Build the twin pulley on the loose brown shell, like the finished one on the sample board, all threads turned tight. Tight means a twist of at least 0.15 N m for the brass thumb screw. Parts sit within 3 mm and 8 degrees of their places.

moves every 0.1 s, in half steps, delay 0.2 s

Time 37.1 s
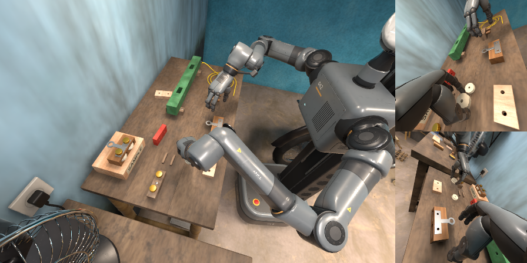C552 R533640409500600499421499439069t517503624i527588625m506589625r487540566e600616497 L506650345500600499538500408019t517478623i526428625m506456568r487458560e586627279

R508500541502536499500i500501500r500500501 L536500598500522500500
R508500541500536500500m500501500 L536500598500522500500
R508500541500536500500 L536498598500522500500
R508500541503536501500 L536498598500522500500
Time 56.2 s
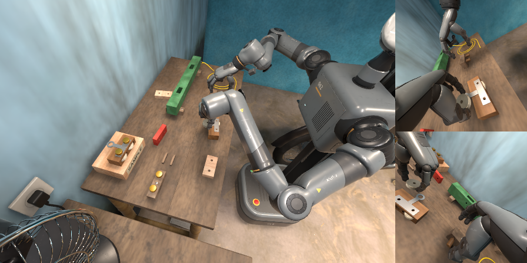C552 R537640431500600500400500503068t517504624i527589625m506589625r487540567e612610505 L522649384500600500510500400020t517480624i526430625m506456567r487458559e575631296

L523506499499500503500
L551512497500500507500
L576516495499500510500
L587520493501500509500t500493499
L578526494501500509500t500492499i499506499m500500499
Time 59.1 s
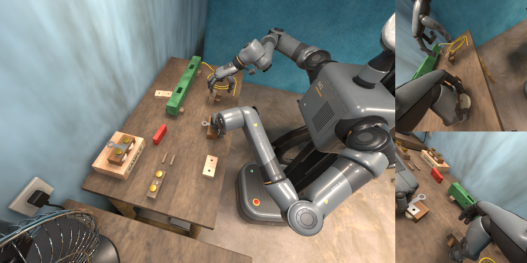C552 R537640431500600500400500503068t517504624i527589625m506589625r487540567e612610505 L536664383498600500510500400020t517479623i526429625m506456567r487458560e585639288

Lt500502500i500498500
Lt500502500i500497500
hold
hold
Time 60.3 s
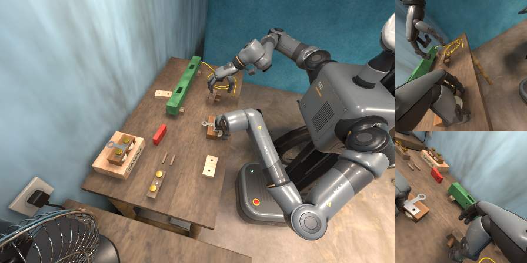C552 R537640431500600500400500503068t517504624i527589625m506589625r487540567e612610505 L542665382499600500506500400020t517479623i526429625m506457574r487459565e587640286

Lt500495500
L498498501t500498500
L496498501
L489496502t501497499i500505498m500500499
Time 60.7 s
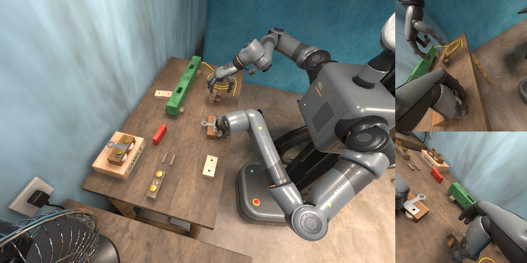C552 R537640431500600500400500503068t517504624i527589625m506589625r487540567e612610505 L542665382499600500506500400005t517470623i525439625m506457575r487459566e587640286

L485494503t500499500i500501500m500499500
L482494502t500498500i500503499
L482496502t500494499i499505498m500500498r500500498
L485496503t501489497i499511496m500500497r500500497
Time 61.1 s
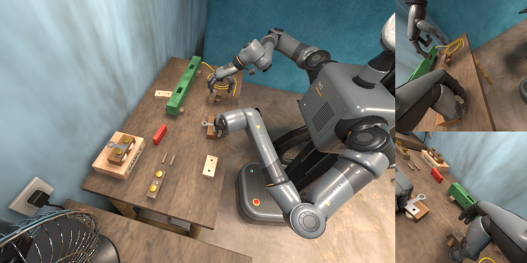C552 R537640431500600500400500503068t517504624i527589625m506589625r487540567e612610505 L538664383499600500506500400002t517468623i524442624m506456575r487459566e586639287

L488496501t501492497i500507497
L491498501t500504501i501493502m500500502r500501502
L491500501t499506502
Lt499506502
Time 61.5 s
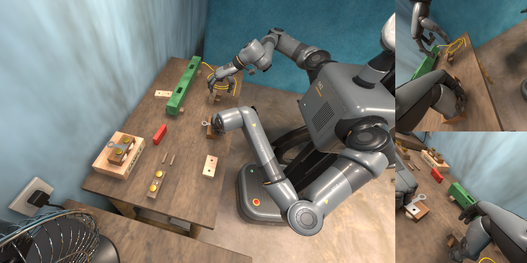C552 R537640431500600500400500503068t517504624i527589625m506589625r487540567e612610505 L536664383499600500506500400000t518464622i524445623m506456574r487460565e584639288

Li500497501
Lt499504501i500497501
L507494500t500508500i501493500
L517486501500502500500t500507500i501493500
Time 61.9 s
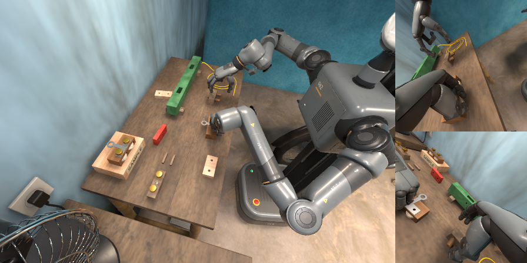C552 R537640431500600500400500503068t517504624i527589625m506589625r487540567e612610505 L535664383499600500506500400005t517469624i525439625m506456575r487460567e584639289

L519470499t500504500
L512452499499502498500
L504446499
L502454499
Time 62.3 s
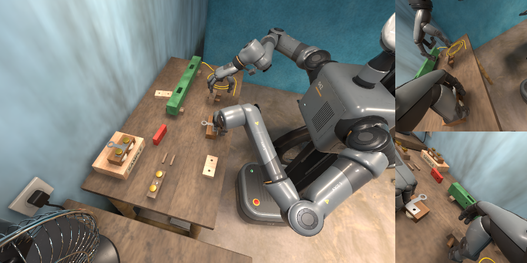C552 R537640431500600500400500503068t517504624i527589625m506589625r487540567e612610505 L538656383500600500505500400013t517474624i525433625m506456575r487460567e583636288

L502472499
hold
hold
hold
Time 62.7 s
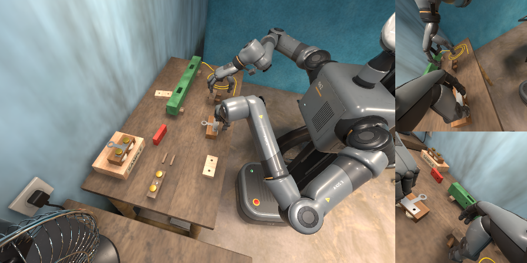C552 R537640431500600500400500503068t517504624i527589625m506589625r487540567e612610505 L538651383500600499505499400013t517474624i525433625m506456575r487460567e581634289

hold
L501500502t500506501i501492502m500500506
Lt500518501i502479502m500495524
Lt500528501i503471501m500471544
Lt501530498i503473498m500448541
Lt500523497i502483497m500447525
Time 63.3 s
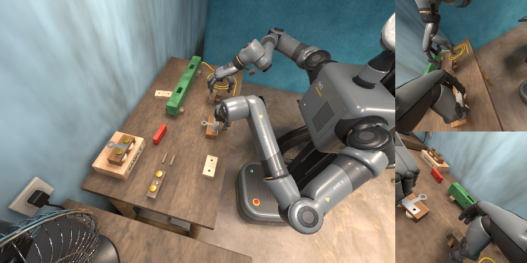C552 R537640431500600500400500503068t517504624i527589625m506589625r487540567e612610505 L539651383500600499505499400031t517485625i527419627m506455591r487460567e581634289

Li501490497m500463507
Lt500506498m500481500
hold
hold
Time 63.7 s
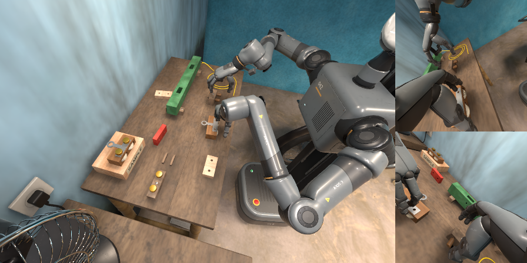C552 R537640431500600500400500503068t517504624i527589625m506589625r487540567e612610505 L539651383500600499505499400096t517512622i529395624m506396625r487460567e581634289

L499476498t500489502i499505501m500505500
L493456493500496500500t500483502i499511501m500512500
L470462469500486500500t500483502i499512501m500512500
L447478446502476499500t500488500i499509499m500512500
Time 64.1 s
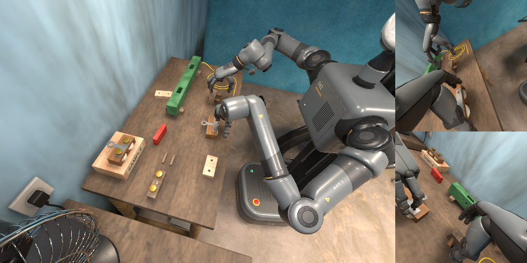C552 R537640431500600500400500503068t517504624i527589625m506589625r487540567e612610505 L538647383500600500505500400094t517508623i529398625m506396625r487460567e580632289

L434490433502470499500t500489500i499508499m500512500
L429498429500468500500t500487500i499510500m500512500
L428500430500466500500t500492500i499512500m500512500
L428500430499466503500i499511500m500507500
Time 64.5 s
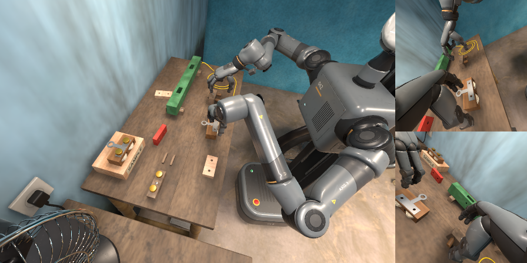C552 R537640431500600500400500503068t517504624i527589625m506589625r487540567e612610505 L527643371501600500523500403062t517490624i527411625m506412625r487460567e583629284

L429500429499468503500t500498500i500504500m500505500
L429500429500468500500t500501500m500501500
L429500429500468500500t500496499i500502499m500503499r500499499
L429498429500466500500t500499500i500502500m500502500r500499500
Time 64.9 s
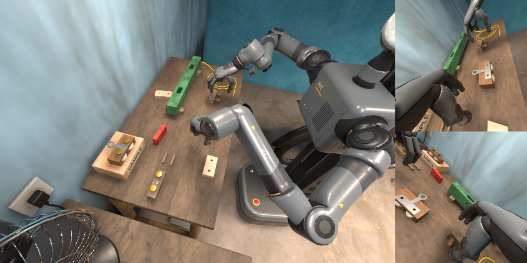C552 R537640431500600500400500503068t517504624i527589625m506589625r487540567e612610505 L511644356500600500547500412046t517484624i526422625m506421625r487460567e584627281

L429498429500466500500t500498500i500502500m500502500
L428500430498468501500t500493499i500504500m500504499r500500498
L429502432499468503500t499500500i500501500m500501500r500501500
L431502433499468503500t500501500
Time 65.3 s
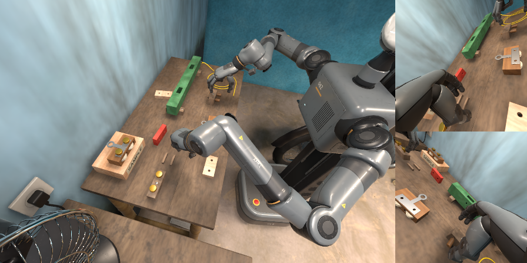C552 R537640431500600500400500503068t517504624i527589625m506589625r487540567e612610505 L495644340501600500567500426042t517482624i526424625m506424625r487459567e583625282

L435508435500470500500
L443516447500474500500t500502500i500499500m500499500r500500501
L465528468498484501500
L488536489
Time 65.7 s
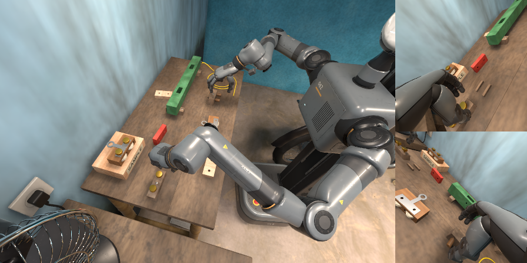C552 R537640431500600500400500503068t517504624i527589625m506589625r487540567e612610505 L479646324501600501584500445041t517482623i526425625m506424624r487460566e580623285

L500526500
hold
hold
hold
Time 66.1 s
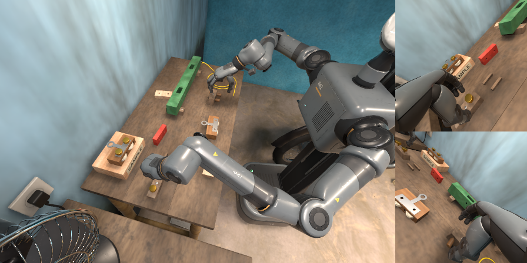C552 R537640431500600500400500503068t517504624i527589625m506589625r487540567e612610505 L478651323500600500585500447042t517482623i526424625m506424624r487460567e580625285

hold
hold
L497506509
L493514519t500497500i500503500m500502500
L493518519i500501500m500501500
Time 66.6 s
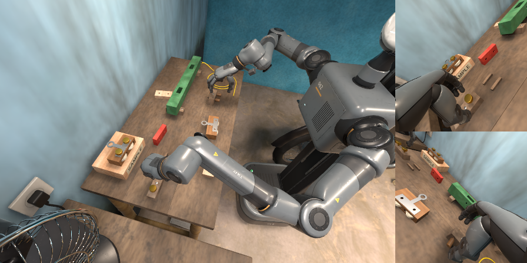C552 R537640431500600500400500503068t517504624i527589625m506589625r487540567e612610505 L478651323500600500585500447042t517482623i526424625m506424624r487460567e580625286

L495520511500498500500t501492499i500504499m500503499r500499498
L498522504t500499500i500501500m500501500r500499500
L500520500t500494500i500503500m500503500r500500499
L502512499t499502501i500500501m500501501r500500501
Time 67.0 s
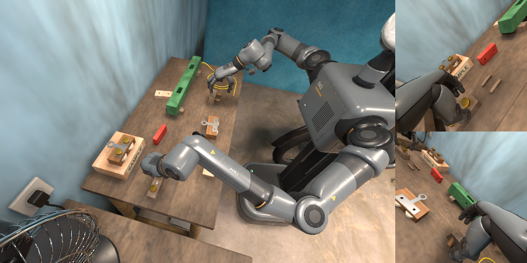C552 R537640431500600500400500503068t517504624i527589625m506589625r487540567e612610505 L476655326500600500585500448034t517478623i526427624m506426624r487460566e579627287

Lt500502500
Li500499500
Lt500497500i500504500m500503500
Lt500490500i499509500m500508500
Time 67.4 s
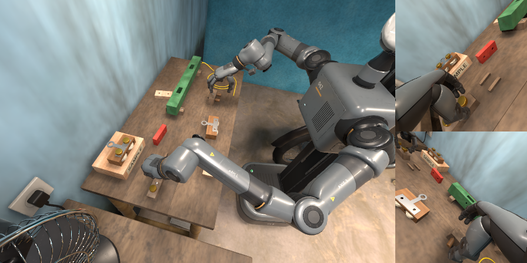C552 R537640431500600500400500503068t517504624i527589625m506589625r487540567e612610505 L476657326500600500585500448035t517479623i526427625m506427625r487459567e579627287

L500500500t500489500i499512500m500512500
Lt500499500i500502500m500501500
Lt500495499i500504499m500503499r500500499
Lt501489497i500505498m500504498r500500497
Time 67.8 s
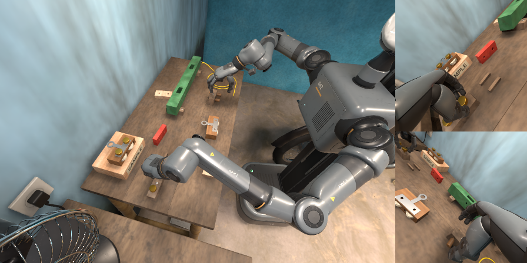C552 R537640431500600500400500503068t517504624i527589625m506589625r487540567e612610505 L476657326500600500585500448018t517471624i525436625m506436625r487459567e579627287

Lt502484495i499509497m500508497
Lr500500497
Lm500507498r500500497
Lr500500497
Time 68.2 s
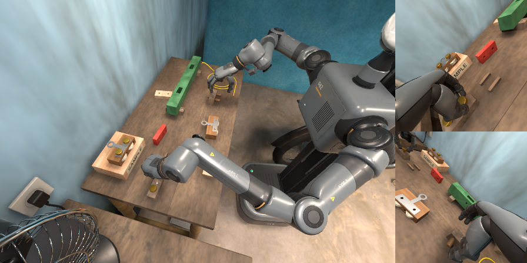C552 R537640431500600500400500503068t517504624i527589625m506589625r487540567e612610505 L476657326500600500585500448015t517468623i525437624m506436624r487459564e579627287

Lr500500497
L500498500r500500497
L500492500
L500484500t501487496r500499497
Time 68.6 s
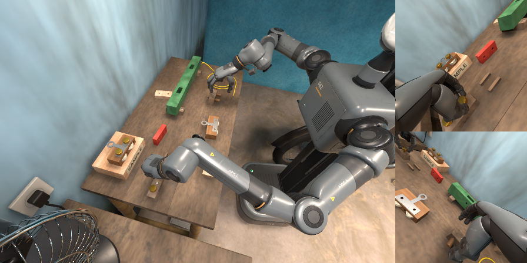C552 R537640431500600500400500503068t517504624i527589625m506589625r487540567e612610505 L476657326500600500585500448015t517469623i525437624m506437624r487459560e579627287

L502478499
L502472499
L501456502m500507497r500499499
L504440507
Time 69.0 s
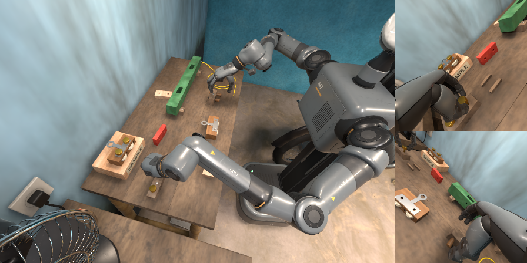C552 R537640431500600500400500503068t517504624i527589625m506589625r487540567e612610505 L476653326500600500585500448015t517469623i525437624m506437624r487458557e579626287

L525440527e501478490
L544450552500502500500e509488484
L558472569
L566492578
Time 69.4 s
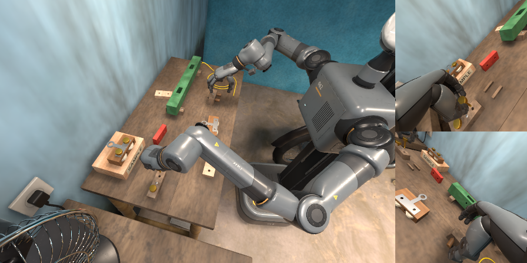C552 R537640431500600500400500503068t517504624i527589625m506589625r487540567e612610505 L480642330500600500585500448015t517469623i525437624m506437624r486458557e579622286

L569500582
L569500582
L569498582500502500500
L569500582
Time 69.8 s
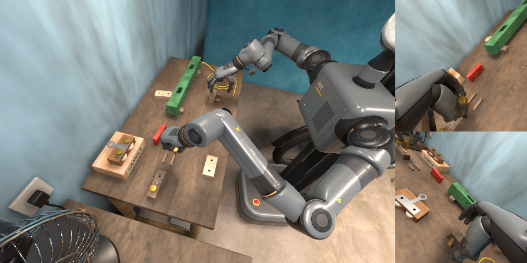C552 R537640431500600500400500503068t517504624i527589625m506589625r487540567e612610505 L494640347500600500585500447015t517469623i525437624m506437624r486458557e581625284

L567500583
L567500583
L566498581502502499500
L569498582
